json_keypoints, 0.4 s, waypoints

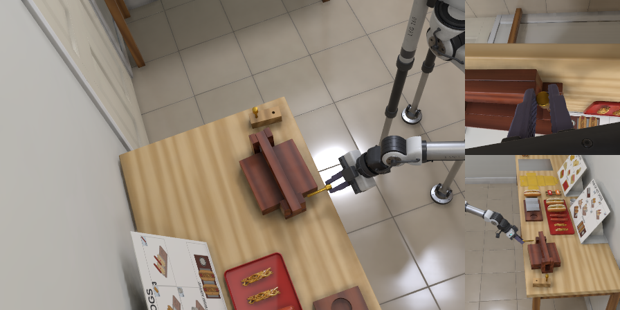R 712 -52 58, 51 -48 -72, 46 85 -25, 16. Base. Camera 1232 269 1456, -27 -39 -88, -64 76 -14
{"arm": {"points": [651.6, 5.1, 144.2, 703.9, -67.9, 62.6, 720.6, -37.0, 53.7]}, "base": [0.0, 0.0, 0.000]}

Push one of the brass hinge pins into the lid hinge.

{"arm": {"points": [657.2, 3.7, 144.5, 713.4, -62.4, 61.1, 722.6, -45.4, 56.1]}, "base": [0.0, -0.2, 0.000]}
